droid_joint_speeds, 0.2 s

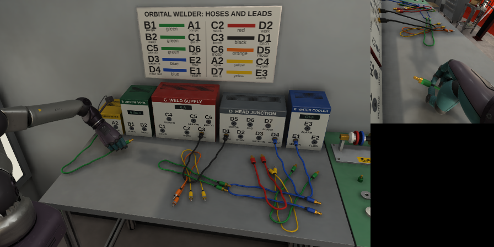R joints -41 90 -71 64 36 72 132, 639 -44 20, 31 -26 -91, -66 -75 -1, 0, tips 18 35 106, 19 55 108, 6 44 67, -10 41 60, -22 40 54. Torso joints 687. Base. Camera -316 -541 761, 83 19 -53, 20 -98 -5

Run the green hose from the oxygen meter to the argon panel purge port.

[-0.31, -0.15, 0.08, 0.69, 0.06, -1.17, -1.04, 1.00, 0.000, 0.000, 0.000, 0.003, -0.005, 0.000, 0.000, 0.000, 0.000, 0.000, 0.000, -0.005, 0.000, 0.000, 0.000, -0.001, 0.000, 0.000, 0.00]
